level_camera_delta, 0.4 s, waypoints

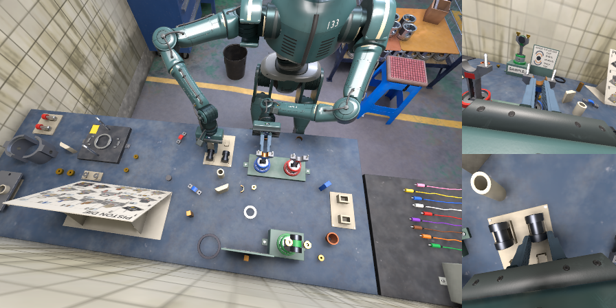R -123 846 406, -5 97 -25, -99 -2 13, 33. L 106 743 352, -12 0 -99, -99 0 12, 14. Base. Camera 1697, -3 91 41, 100 4 0

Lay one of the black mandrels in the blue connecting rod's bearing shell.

R500500500500500500489 L513500532518500501500 B500500500
